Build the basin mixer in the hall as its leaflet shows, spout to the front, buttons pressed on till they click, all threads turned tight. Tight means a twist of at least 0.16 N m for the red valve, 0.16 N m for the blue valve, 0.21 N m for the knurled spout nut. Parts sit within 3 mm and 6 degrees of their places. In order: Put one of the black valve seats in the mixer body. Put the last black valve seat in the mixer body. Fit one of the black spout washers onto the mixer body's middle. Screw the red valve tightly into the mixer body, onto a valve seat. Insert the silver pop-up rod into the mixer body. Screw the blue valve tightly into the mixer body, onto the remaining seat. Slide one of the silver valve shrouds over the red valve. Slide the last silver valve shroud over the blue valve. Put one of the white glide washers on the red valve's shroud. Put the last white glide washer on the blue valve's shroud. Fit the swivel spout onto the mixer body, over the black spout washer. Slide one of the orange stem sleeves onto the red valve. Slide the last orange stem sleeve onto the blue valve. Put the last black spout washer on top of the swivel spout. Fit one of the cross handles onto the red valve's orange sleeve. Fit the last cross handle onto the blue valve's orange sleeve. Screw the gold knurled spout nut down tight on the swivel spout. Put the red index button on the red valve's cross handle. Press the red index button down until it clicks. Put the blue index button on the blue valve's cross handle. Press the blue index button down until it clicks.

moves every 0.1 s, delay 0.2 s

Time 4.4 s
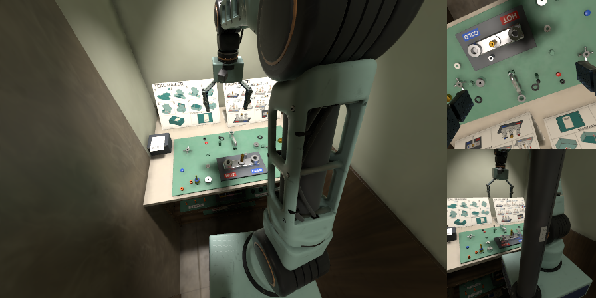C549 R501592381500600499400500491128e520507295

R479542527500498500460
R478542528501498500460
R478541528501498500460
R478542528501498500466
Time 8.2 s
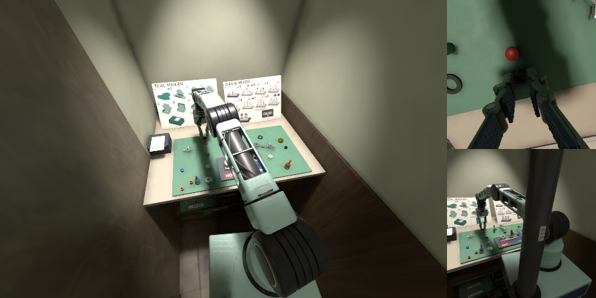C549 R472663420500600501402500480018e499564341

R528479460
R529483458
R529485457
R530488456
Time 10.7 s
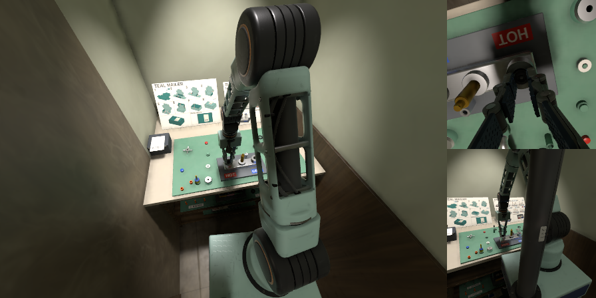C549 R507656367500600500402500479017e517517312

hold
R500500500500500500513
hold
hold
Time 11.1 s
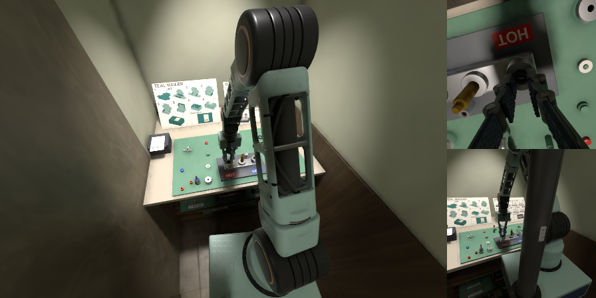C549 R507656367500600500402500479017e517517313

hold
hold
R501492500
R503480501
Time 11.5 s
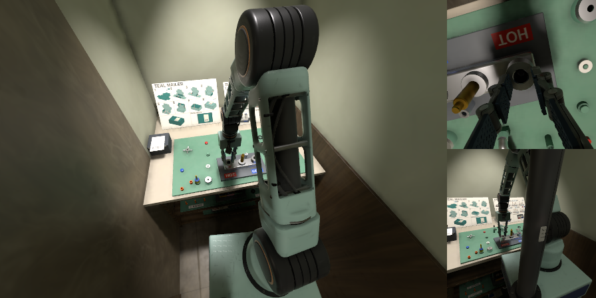C549 R507656367500600500402500479031e517517313

R512468504
R523461509
R535465515
R543474518
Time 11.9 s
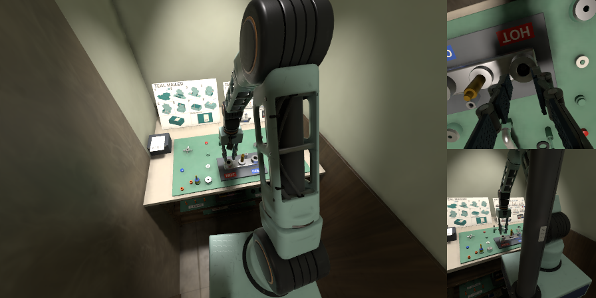C549 R510646368500600500402500479031e521512306

R548483521
R550490521
R550496521
R552499523
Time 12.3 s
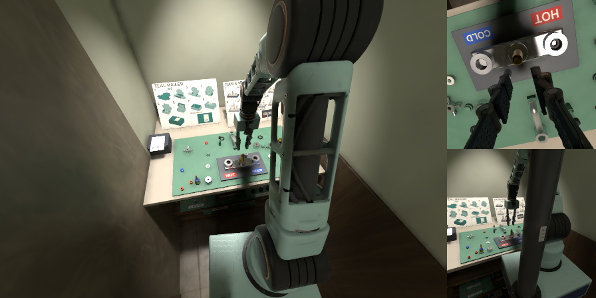C549 R532635377500600500402500480031e529512307

R551503522
R551506522
R550509522
R550511521e518521522
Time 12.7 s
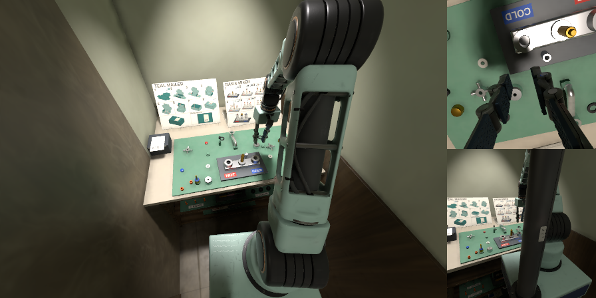C549 R554636387500600499402500480031e538518315

R550513521e520524523
R548515520
R548519520
R546523520
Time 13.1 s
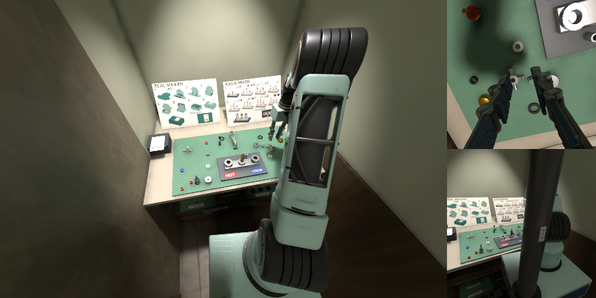C549 R573641395500600499402499480031e547529325

R542527519
R538531517
R526529511
R514524506
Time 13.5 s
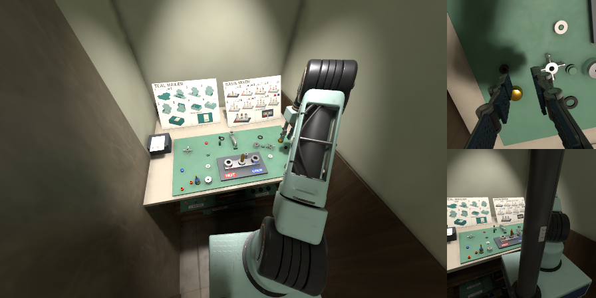C549 R592651403499600499402499480031e559545334

R505514503
R501506501
hold
hold
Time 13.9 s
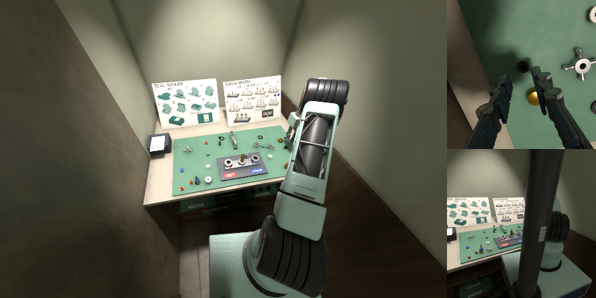C549 R598660406500600499402499480031e562551336

R499506500
R498514499
R497520498
R498519498
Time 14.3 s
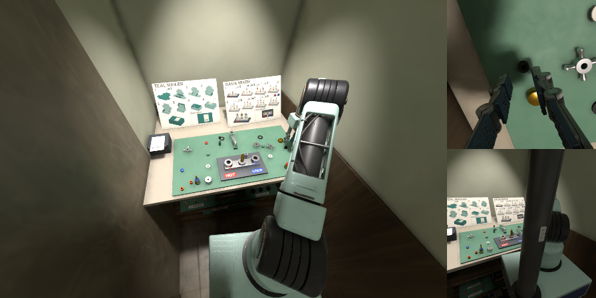C549 R598662406500600500402500480031e562552337

R499515499
R500510500
hold
hold
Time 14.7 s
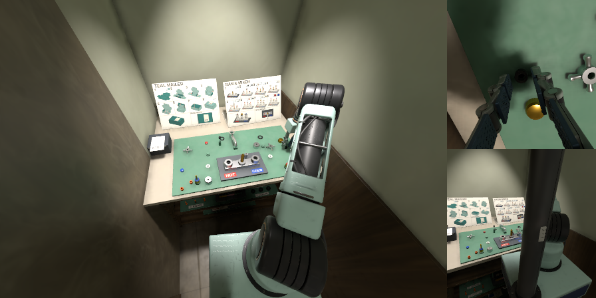C549 R597669405500600499402500480031e562555338

R500500500500500499478
hold
hold
hold
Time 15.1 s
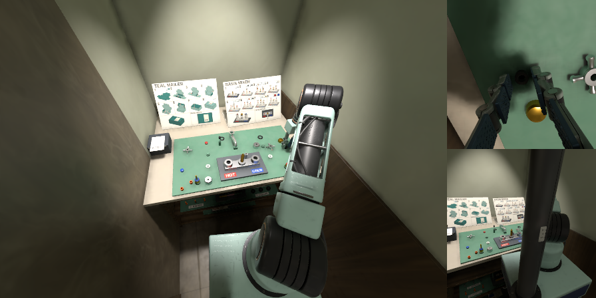C549 R597670405501600500402501480021e562555338

hold
hold
hold
hold
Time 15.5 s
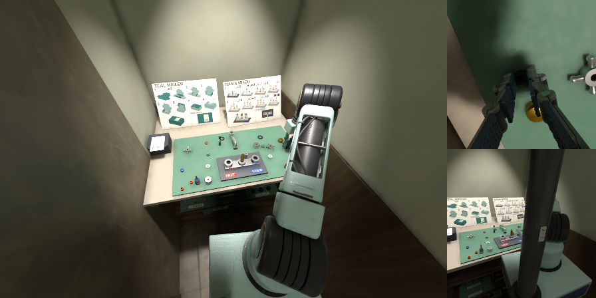C549 R597670405501600500402501480018e561555338

R495492497
R487484493
R474478486
R464478479
R457479475499500501500
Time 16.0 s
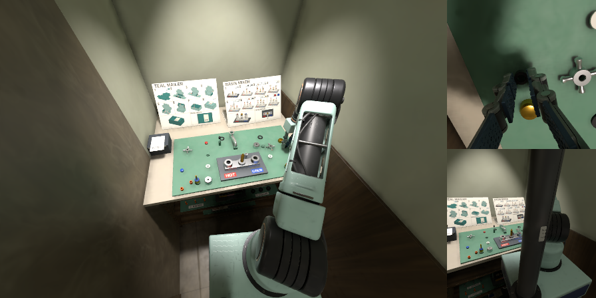C549 R589663400501600500402501480018e558547335

R455481474
R455484474
R455485474
R454487473
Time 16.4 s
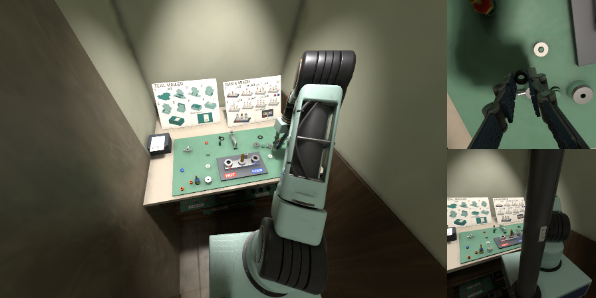C549 R570655389501600500402501480018e547530327

R454489473
R455493474
R458497477
R470504483
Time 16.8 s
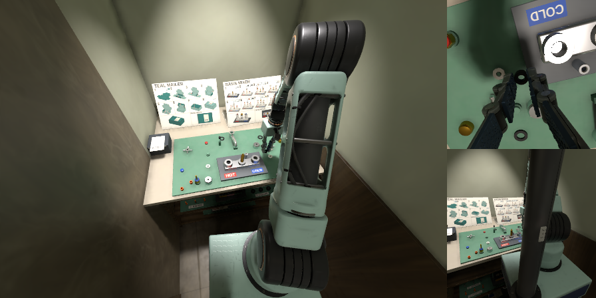C549 R553651379501600500402501480018e537520318

R482509490
R492507496
R498503498
R500500500
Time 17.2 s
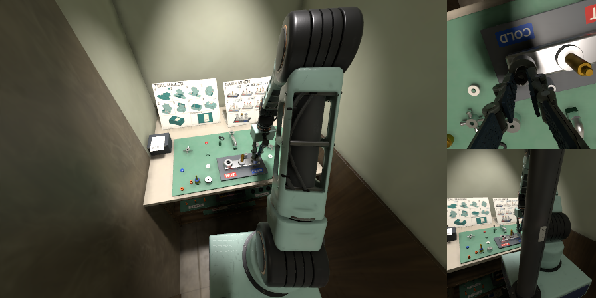C549 R543653374500600499402500480018e533518316

hold
hold
R500500500
R500501500
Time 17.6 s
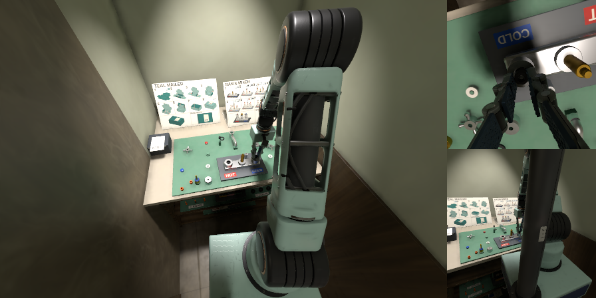C549 R543653374500600499402500480018e533518316

R500503500
R500504500
R500505500
R500505500
R500504500
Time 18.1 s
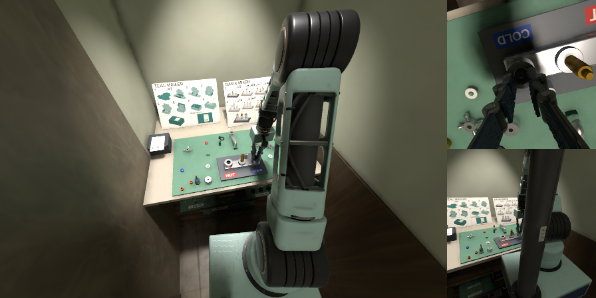C549 R543655374500600499402500480018e533519317

R500502500
R500501500
hold
hold
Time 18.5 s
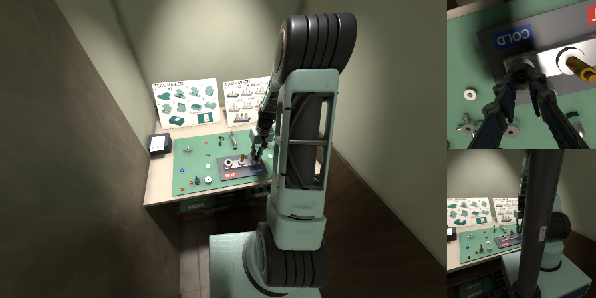C549 R543656374500600499402500480018e533520317

R500500500500500500512
hold
hold
hold
R500500500500500500515
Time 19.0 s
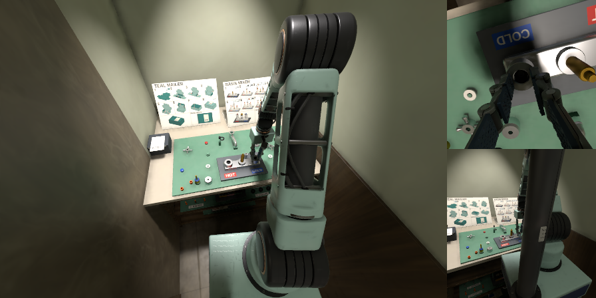C549 R543656374500600499402500480031e533520317

R501494503
R503487508
R507486521
R511490535
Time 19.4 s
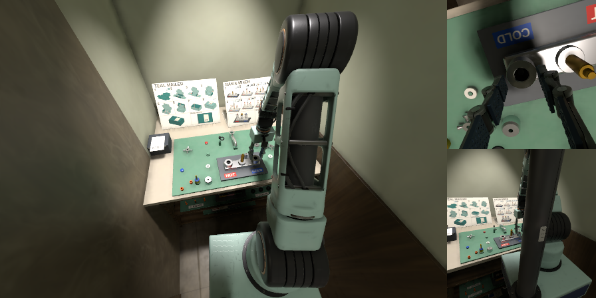C549 R544653375500600499402500480046e533519317

R514496544
R515500547
R516503547
R516505549
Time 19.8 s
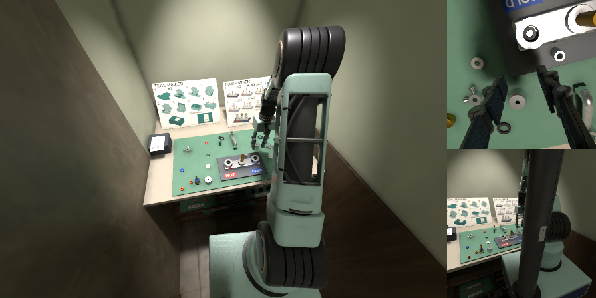C549 R550651395500600499402500480046e536527325

R516507548
R515508547
R514510545
R513513542
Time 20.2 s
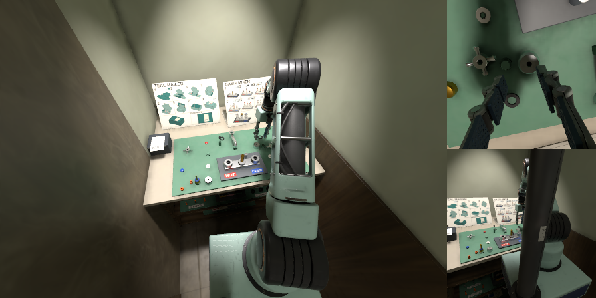C549 R557654416500600498402500480046e540544338

R511513532
R506512520
R503507510
hold
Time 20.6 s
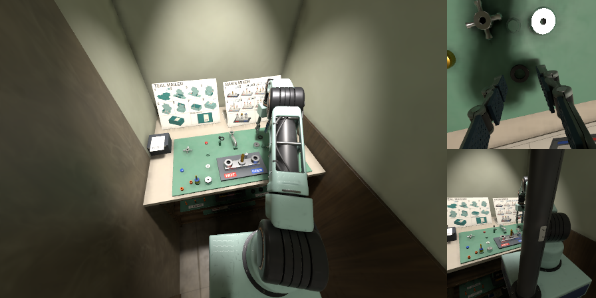C549 R561659427500600498402500480046e544563346

hold
hold
R500508501
R500516501
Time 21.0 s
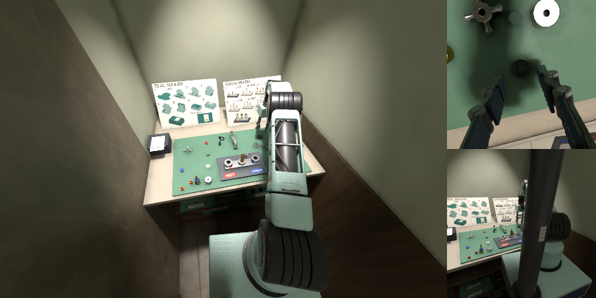C549 R561660428500600499402500480046e544564346

R500521501
R501521501
R501517500
R500511500
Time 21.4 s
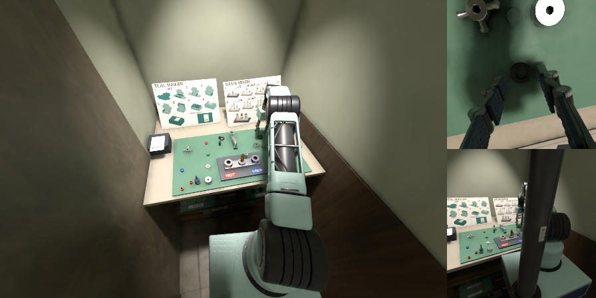C549 R561668428500600499402500480046e544569348

R500505501
hold
R500500500
R500500499500500499476
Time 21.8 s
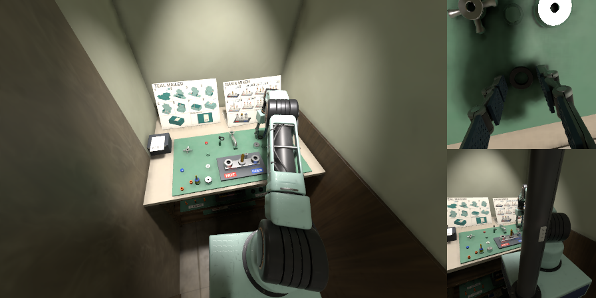C549 R561671429500600499402500480046e544571348

hold
R500499500500500500500
hold
R500500500
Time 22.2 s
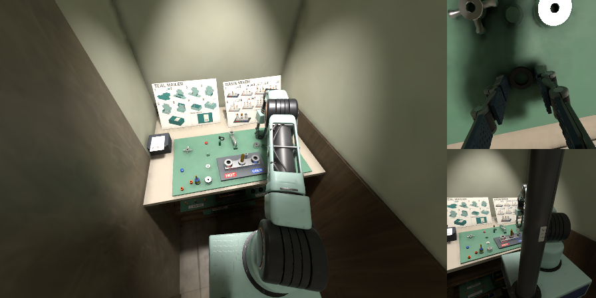C549 R561671428501600499402501480033e544570348

hold
hold
hold
R497490496
R493478490
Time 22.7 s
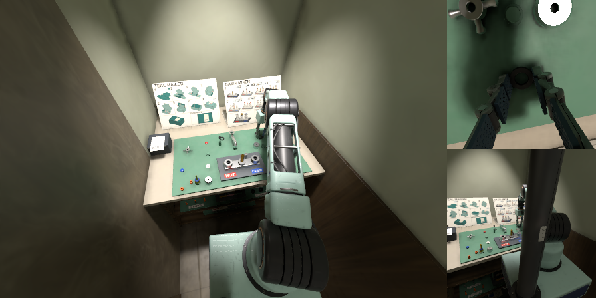C549 R561671428501600499402501480032e544570348

R487469479
R481469468e483444480
R476469462
R474471459
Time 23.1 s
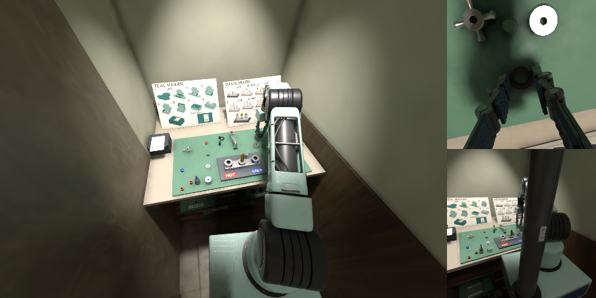C549 R557662422501600500402501480032e539551342

R474474458
R475476458
R474478458
R473479457
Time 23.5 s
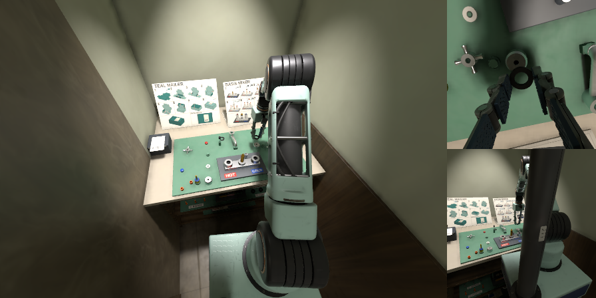C549 R546649404501600501402501480032e532530329

R472481456
R472484455
R473490457
R475497462
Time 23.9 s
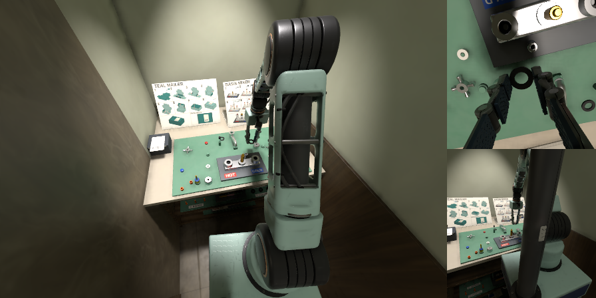C549 R535640385501600501402501480032e527516313

R482506473
R491511485
R496509494
hold
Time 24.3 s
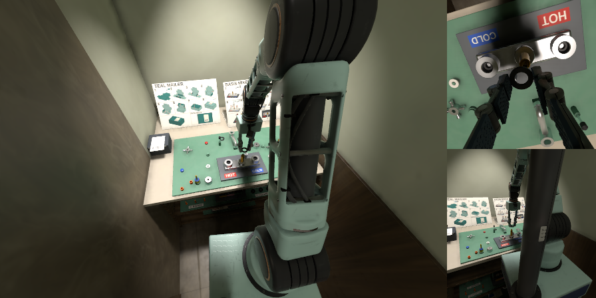C549 R526640371501600500402501480032e525512306

hold
hold
hold
R501502500
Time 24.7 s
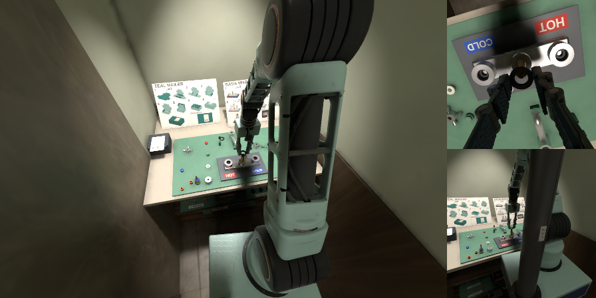C549 R525642370501600499402501480032e525512306

R501504500
R500505500
R500505500
R500505500
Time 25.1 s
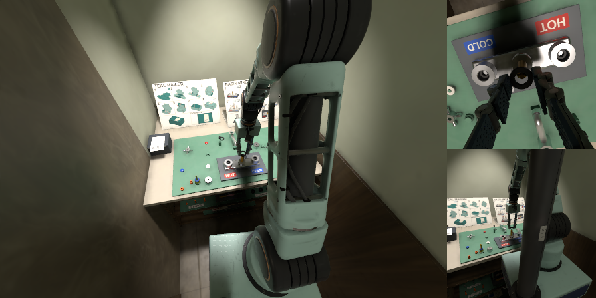C549 R525643370501600499402501480032e525512307

R500506500
R500506500
R500505500
R500504500
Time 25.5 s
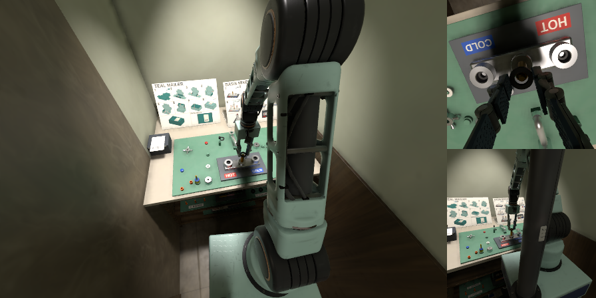C549 R525646370501600499402501480032e524513308

R500504500
R500505500
R500506500
R500506500
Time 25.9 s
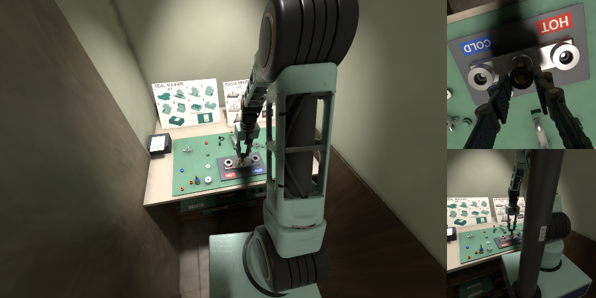C549 R525648370501600499402501480032e524514309

R500506500
R500505500
R500505500
R500506500
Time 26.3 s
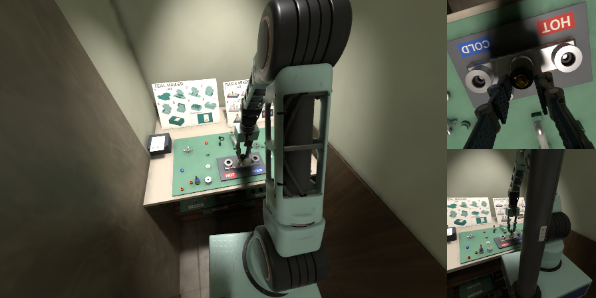C549 R525650370501600499402501480032e524515311

R500506500
R500506500
R500505500
R500506500
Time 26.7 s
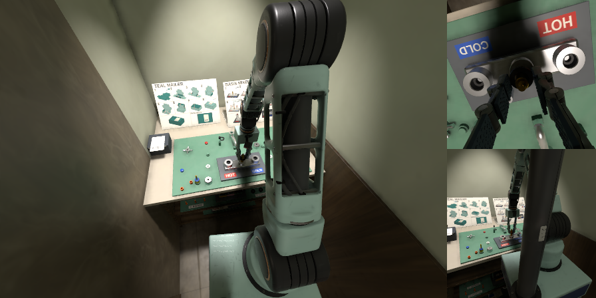C549 R525653370501600499402501480032e524516312

R500506500
R500505500
R500505500
R500506500
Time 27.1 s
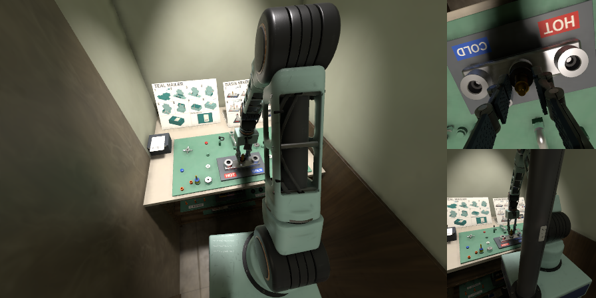C549 R525655370501600499402501480032e524517314

R500506500
R500506500
R500505500
R500504500
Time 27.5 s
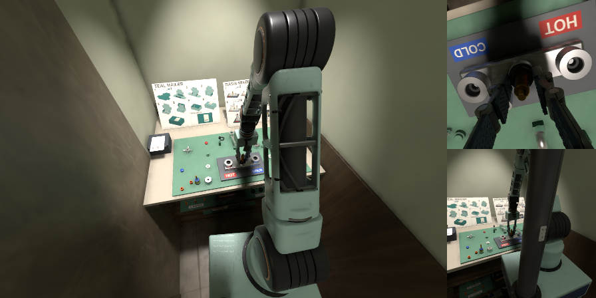C549 R525658370501600499402501480032e524519316

R500502500
hold
hold
R500501500500500500512
hold
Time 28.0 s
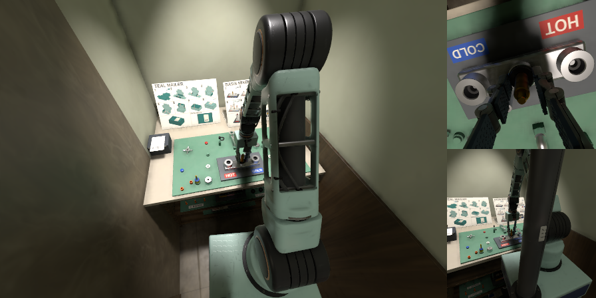C549 R525659370501600499402501480032e524519316

hold
hold
R500495500
R500483500
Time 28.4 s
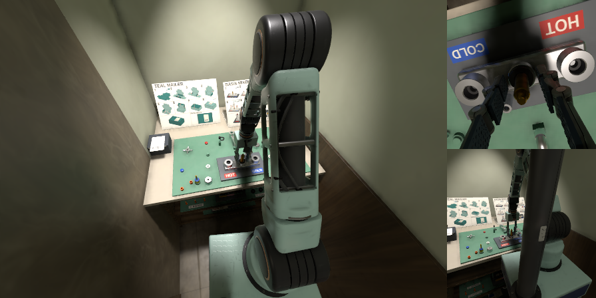C549 R525659370501600499402501480044e524519316

R500470500500500500492
R499460500
R504459500
R515465499
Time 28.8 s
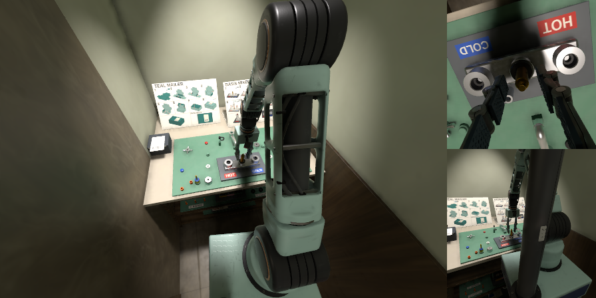C549 R525645370501600500402501480036e524514309

R529477499
R543487499
R551495499
R555500499
